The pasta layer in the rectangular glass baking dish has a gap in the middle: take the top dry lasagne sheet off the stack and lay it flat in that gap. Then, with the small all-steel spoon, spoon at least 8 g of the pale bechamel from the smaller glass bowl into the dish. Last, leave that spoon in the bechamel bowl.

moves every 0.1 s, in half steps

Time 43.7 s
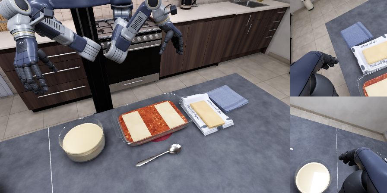C540 R417584370526597504510501401096t515488623i521606624m504606625r487607622l472604602e432588437 L531591434492596472413479455096t515512623i521394624m504394625r487393622l472396602e463596446

R499498502 L499498502
Lm500502500
Li498500500m500519499r500511501l500502501
R498500503 Li496500500m500544485r500542494l502524507
Li495500500m502556462r502564467l506554496
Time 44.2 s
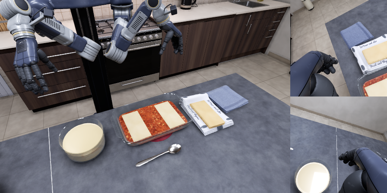C540 R417585370526597504510501401096t515488623i521606624m504606625r487607622l472604602e432588437 L531591434492596472413479455086t515512623i518395624m504427618r487421620l473410608e463596446

Lm502542456r503552448l507562468
R499498502 Li498500500m502519468r502525456l504539454
Ll502512462
Lm500501494r500500495
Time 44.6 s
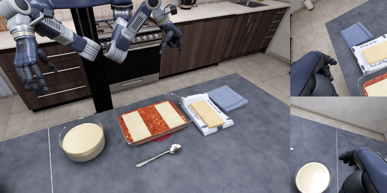C540 R417584370526597504511501401096t515488623i521606624m504606625r487607622l472604602e432588437 L531591434492596472413479455071t515512623i516395624m506457579r490461571l478462565e463596446

Lm500500495r500499495l501499494
L502504501l500500498
L506510497e493500500
L519522490499502497500e484498500
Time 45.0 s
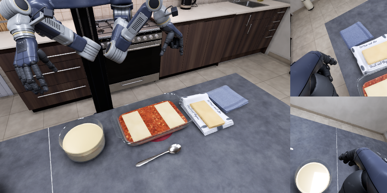C540 R417584370526597504511501401096t515488623i521606624m504606625r487607622l472604602e432588437 L532593433492596472413480455072t515512623i516395624m506457574r490460567l478461560e463596446

L532534481499502495500e475494499
L543546474498504492500e470492499
L553556468498504492500e486500501
L559562465496504491500
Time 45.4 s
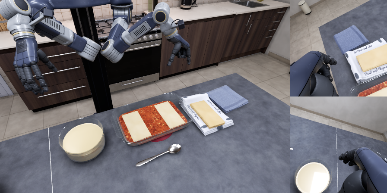C540 R417585370526597504511501401096t515488623i521606624m504606625r487607622l472604602e432588437 L541602428495596471411483457072t515512623i516395624m506457574r490460567l478461560e458595446

L562564464496504491500
L562566464497504489500
L562566464497504489500e538538515
L561564466496504491500
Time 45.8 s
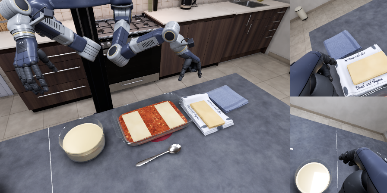C540 R417584370526597504511501401096t515488623i521606624m504606625r487607622l472604602e432588437 L557618418501595469409489461072t515512623i516395624m506457574r490460567l478461560e465602449

L561564466496504491500
L562564464496504491500
L562564464497504489500
L556558467496504491500
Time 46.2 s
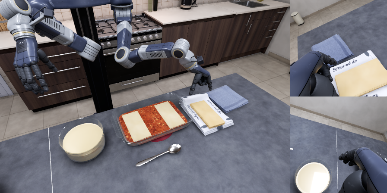C540 R417584370526597504511501401096t515488623i521606624m504606625r487607622l472604602e432588437 L569630411506594468407493464072t515512623i516395624m506457574r490460567l478461560e474606451

L545550473498504492500
L534536480497502494500
L522522490
L509510496499500497500
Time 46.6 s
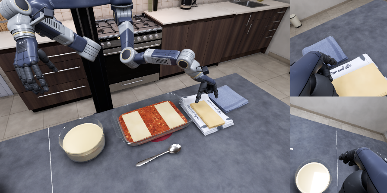C540 R417584370526597504511501401096t515488623i521606624m504606625r487607622l472604602e432588437 L577639406508594466406496466072t515512623i516395624m506457574r490460567l478461560e480608453

L503502499
L499498502
hold
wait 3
L498496503
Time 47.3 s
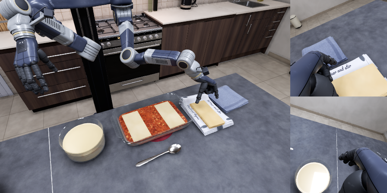C540 R417584370526597504511501401096t515488623i521606624m504606625r487607622l472604602e432588437 L577640405509594466406497466072t515512623i516395624m506457574r490460567l478461560e480608453

hold
hold
hold
L498506499
L499516495
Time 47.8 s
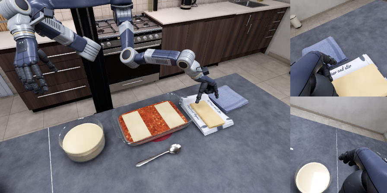C540 R417584370526597504511501401096t515488623i521606624m504606625r487607622l472604602e432588437 L577640405509594466406497466072t515512623i516395624m506457574r490460567l478461560e480608453

L501530491499500497500
L501542487
L502546485
L502542485
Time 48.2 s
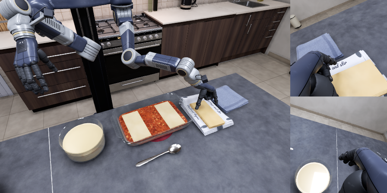C540 R417584370526597504511501401096t515488623i521606624m504606625r487607622l472604602e432588437 L578649402510593466406497466072t515512623i516395624m506457574r490460567l478461560e482610455

L501534489
L501526491
L500518496
L499512497
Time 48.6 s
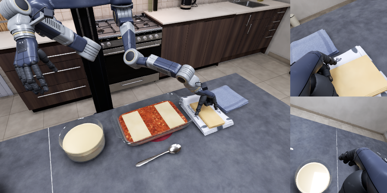C540 R417584370526597504511501401096t515488623i521606624m504606625r487607622l472604602e432588437 L579655400510593466406497466072t515512623i516395624m506457574r490460567l478461560e484611456

L498504499
L497500501
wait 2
Lt500492501i500508501
Lt500488501i500511501
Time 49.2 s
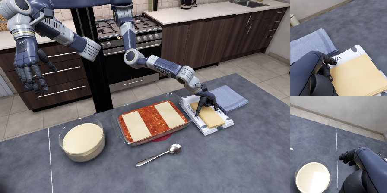C540 R417584370526597504511501401096t515488623i521606624m504606625r487607622l472604602e432588437 L579656399510593466406497466069t515511623i516397624m506457574r490460567l478461560e485611456

Lt500488501i500512501
Lt500494500
Lt500497501r500500499
Lt500494501i500508501m500500497r500500497l501500498
Li500507501
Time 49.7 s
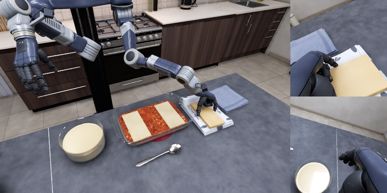C540 R417584370526597504511501401096t515488623i521606624m504606625r487607622l472604602e432588437 L579656399510593466406498466058t515503624i516405625m506457574r490460566l478461560e485611456

Lt500491501i500508501m500500497r500500497l501500497
Lm500500497r500500497
Lt500492501m500500497r500500497l500500498
hold
Lm500500497r500499498l500499498
